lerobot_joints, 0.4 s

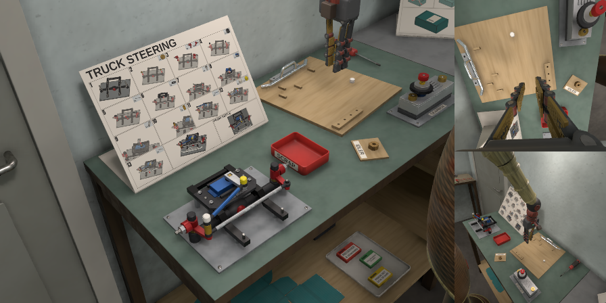R joints 6 24 36 85 1 35 -99, 607 -52 1031, -1 1 -100, -100 -4 1, 26. Torso joints 415. Base. Camera -200 773 1621, 68 -40 -61, -55 -83 -7
{"j1.pos": 5.6, "j2.pos": 23.7, "j3.pos": 36.4, "j4.pos": 84.8, "j5.pos": 1.1, "j6.pos": 35.3, "j7.pos": -98.8, "grip.pos": 19, "t1.pos": 414.7, "forward.pos": 0.0, "left.pos": 0.0, "turn_left.pos": 0.0}

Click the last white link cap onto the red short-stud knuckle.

{"j1.pos": 13.5, "j2.pos": 31.2, "j3.pos": 33.0, "j4.pos": 76.2, "j5.pos": 0.4, "j6.pos": 39.5, "j7.pos": -105.6, "grip.pos": 19, "t1.pos": 414.7, "forward.pos": 0.1, "left.pos": 0.0, "turn_left.pos": 0.0}
